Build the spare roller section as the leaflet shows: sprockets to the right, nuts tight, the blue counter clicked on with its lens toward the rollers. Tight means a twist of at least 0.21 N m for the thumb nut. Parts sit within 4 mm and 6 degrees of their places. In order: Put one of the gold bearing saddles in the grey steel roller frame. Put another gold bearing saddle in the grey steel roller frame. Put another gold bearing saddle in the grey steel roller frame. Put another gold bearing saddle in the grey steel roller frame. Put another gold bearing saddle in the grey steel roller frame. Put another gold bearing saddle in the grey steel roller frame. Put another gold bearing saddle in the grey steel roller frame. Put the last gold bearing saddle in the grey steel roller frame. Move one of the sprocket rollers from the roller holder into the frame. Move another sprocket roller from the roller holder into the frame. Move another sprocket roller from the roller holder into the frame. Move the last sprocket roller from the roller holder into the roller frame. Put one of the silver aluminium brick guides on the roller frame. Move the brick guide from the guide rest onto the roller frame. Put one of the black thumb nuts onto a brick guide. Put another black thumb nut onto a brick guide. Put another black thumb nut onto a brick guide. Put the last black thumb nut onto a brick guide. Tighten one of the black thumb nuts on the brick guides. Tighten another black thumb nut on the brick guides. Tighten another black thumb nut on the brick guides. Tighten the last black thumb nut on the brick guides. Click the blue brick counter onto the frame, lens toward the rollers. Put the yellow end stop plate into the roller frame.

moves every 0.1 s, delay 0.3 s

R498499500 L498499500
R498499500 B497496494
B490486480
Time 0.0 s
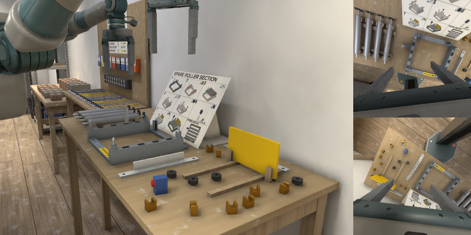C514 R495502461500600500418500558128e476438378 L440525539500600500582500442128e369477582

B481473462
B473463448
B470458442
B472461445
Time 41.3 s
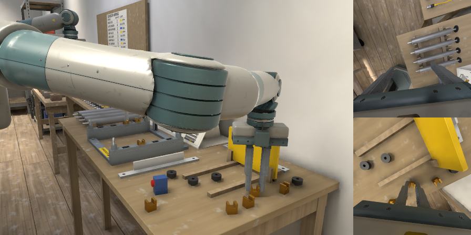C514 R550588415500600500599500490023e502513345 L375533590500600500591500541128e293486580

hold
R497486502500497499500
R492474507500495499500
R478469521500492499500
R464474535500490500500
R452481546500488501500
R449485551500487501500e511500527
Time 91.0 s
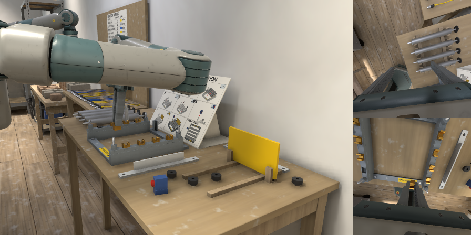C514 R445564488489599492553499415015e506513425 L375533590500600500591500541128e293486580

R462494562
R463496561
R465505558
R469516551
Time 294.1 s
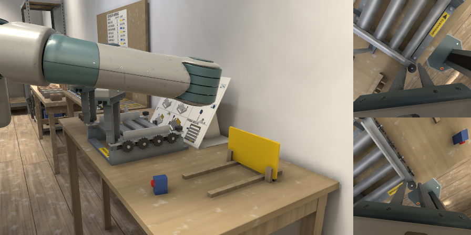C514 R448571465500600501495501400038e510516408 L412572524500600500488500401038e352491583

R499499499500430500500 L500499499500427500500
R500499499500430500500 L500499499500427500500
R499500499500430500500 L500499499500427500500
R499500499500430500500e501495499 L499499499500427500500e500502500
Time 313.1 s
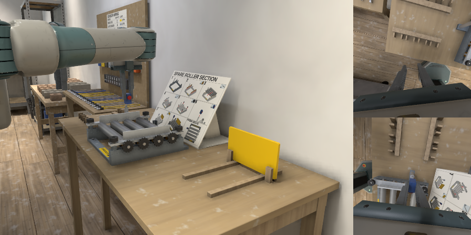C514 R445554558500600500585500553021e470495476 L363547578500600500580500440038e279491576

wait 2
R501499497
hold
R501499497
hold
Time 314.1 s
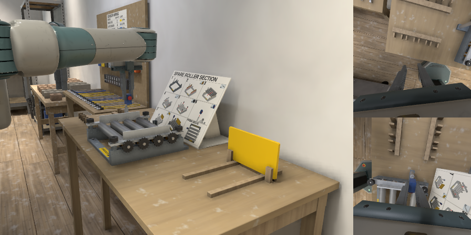C514 R445554557500600500585500553021e470495475 L363547579500600500580500440038e279491576

hold
R496499504500501501500
R492500509
R490502511499501500500
R491505508
R495507504500501499500
R498509501
R500509499
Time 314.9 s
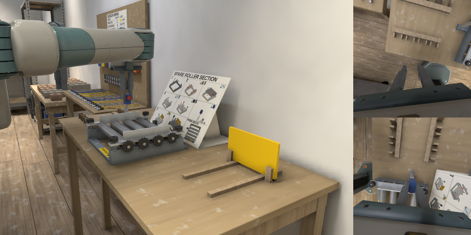C514 R443555560499600499585501552021e466495479 L363547579500600500580500440038e279491576

R500510498
R500510498
R500510498
R500508498
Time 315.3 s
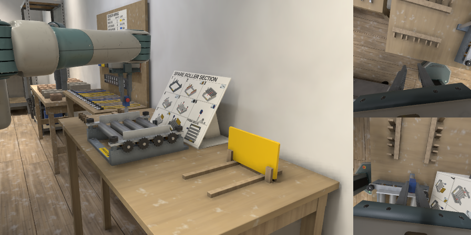C514 R442558561500600500586500552021e465497479 L363547579500600500580500440038e279491576

hold
hold
R500503499
R500500499
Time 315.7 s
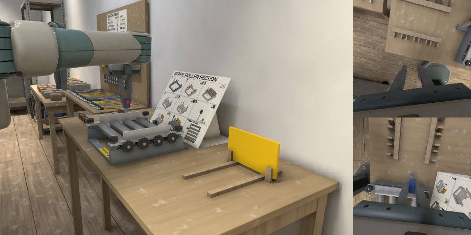C514 R442559561500600500586500552021e466498479 L363547578500600500580500440038e279491576

R500497499
R500496498
R500495498
hold
hold
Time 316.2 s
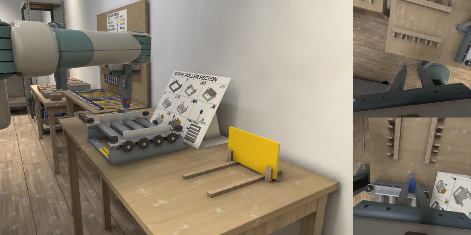C514 R442559561500600500586500552021e466498479 L363547579500600500580500440038e279491576

R500497499
R500498499500500500510
R500499499
hold
hold
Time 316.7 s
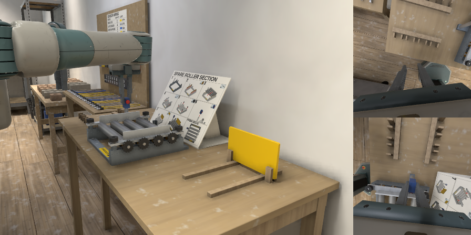C514 R442559561500600500586500552021e466498479 L363547579500600500580500440038e279491576

R500500498
hold
hold
R500484498
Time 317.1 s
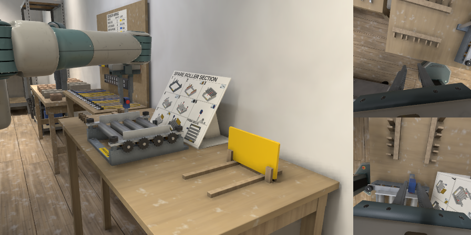C514 R442559561500600500586500552031e466498479 L363547579500600500580500440038e279491576

R502471496
R513463486
R526466473
R540477461
R549487452
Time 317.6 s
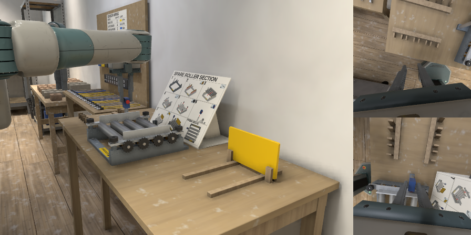C514 R442556561500600500586500552031e466496479 L363547579500600500580500440038e279491576

R553496448
R554499447
R554500448
R554500448
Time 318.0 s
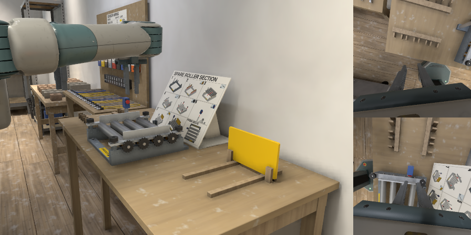C514 R455547549500600501586500552031e481491465 L363547579500600500580500440038e279491576

R555500447
R555500447
R555499447
R554499447
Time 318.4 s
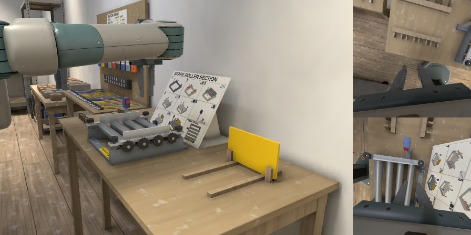C514 R472547533500600501586500552031e495493448 L363547579500600500580500440038e279491575

R554500447
R554500447
R554500447
R554500447
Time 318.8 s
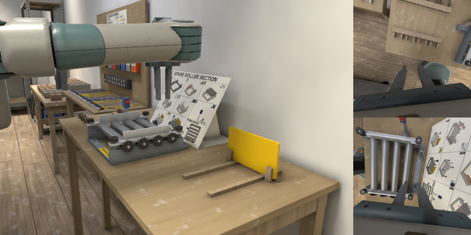C514 R490547516500600501586500552031e505494430 L363547579500600500580500440038e279491575

R554500447
R555500447
R555500447
R555500448
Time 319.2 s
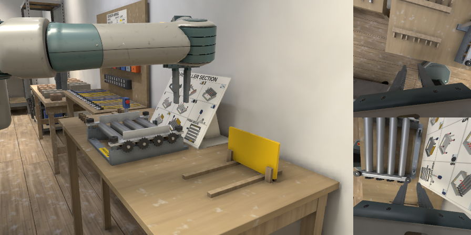C514 R508548499499600501585500552031e510495412 L363547579500600500580500440038e279491575

R554500448
R554500448
R554500447
R554500447
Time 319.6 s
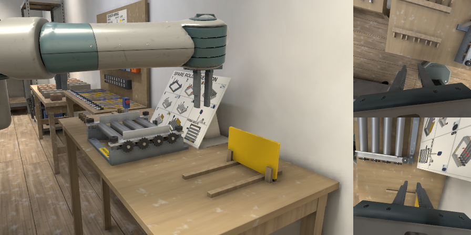C514 R526548482499600501585500552031e512496397 L363547579500600500580500440038e279491575

R554500448
R551501451
R540509461
R527516473
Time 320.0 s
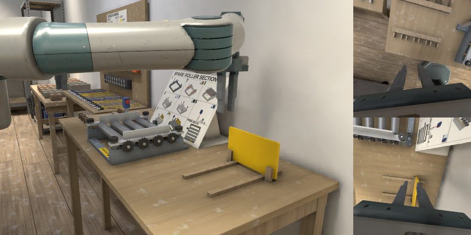C514 R543548466499600501585501552031e513496386 L363547579500600500580500440038e279491575

R513519485
R505516494
R501511498
R500507499
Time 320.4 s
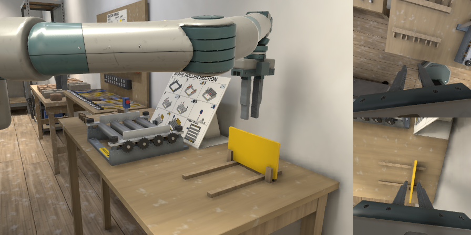C514 R556552454499600500585501552031e512498381 L363547578500600500580500440038e279491575

hold
hold
hold
hold
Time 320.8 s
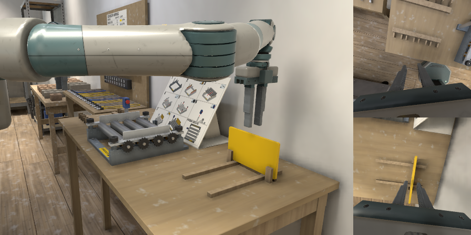C514 R557555453499600500586500552031e512499381 L363547579500600500580500440038e279491575

hold
hold
R498499500
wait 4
R500508500500499500500
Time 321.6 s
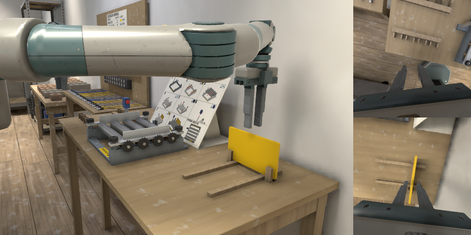C514 R557556453500600500586500552031e512499381 L363547579500600500580500440038e279491575

R500518500500498500500
R500529500
R500534500
R499536499
R499536499e499512500
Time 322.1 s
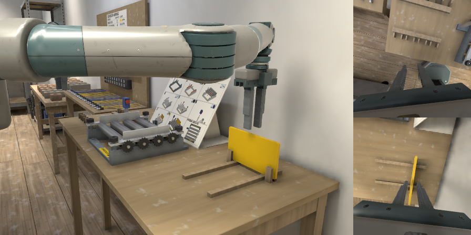C514 R557559453500600500585500553031e512501381 L363547579500600500580500440038e279491575

R499536499e499513501
R499535499
R499530499
R500524499
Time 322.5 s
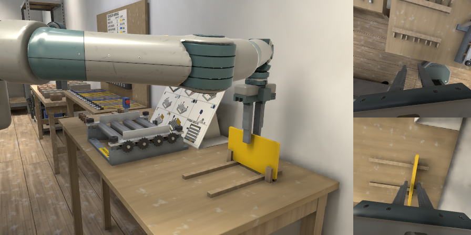C514 R557571453499600500585501553031e512506380 L363547579500600500580500440038e279491575

R500516499
R499510500
R499506499
R499504499
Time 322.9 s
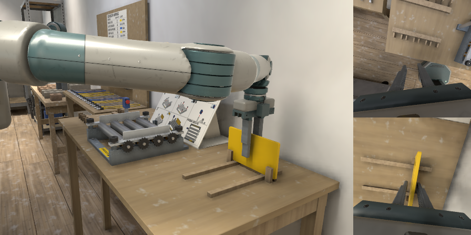C514 R557581453499600500585501553031e512510381 L363547579500600500580500440038e279491575

hold
hold
hold
R499499500500500499469
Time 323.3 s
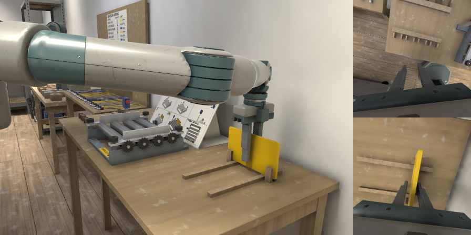C514 R557583453500600500585500553031e512511381 L363547579500600500580500440038e279491575

hold
hold
R499499499500500500500
hold
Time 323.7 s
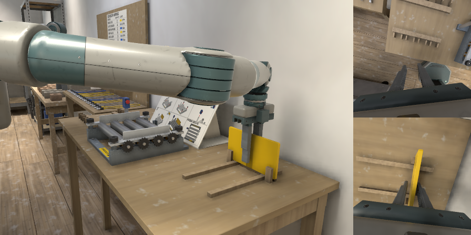C514 R557583453500600500585500553007e512511381 L363547579500600500580500440038e279491575

hold
R499487499
R499474499
R499461500
R497454501
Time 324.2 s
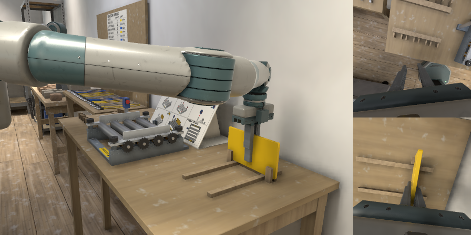C514 R557583453500600500585500553008e512511381 L363547579500600500580500440038e279491575

R489452510
R479453522499500500500
R467465536
R459479546
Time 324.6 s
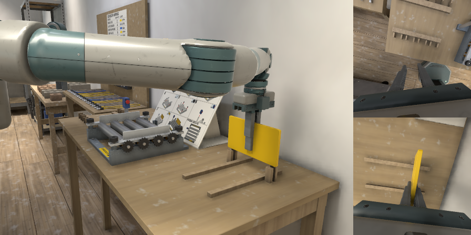C514 R557572454500600500585500553008e512507380 L363547578500600500580500440038e279491575

R453492552499500500500
R451497554499500500500
R451498553
R451498553
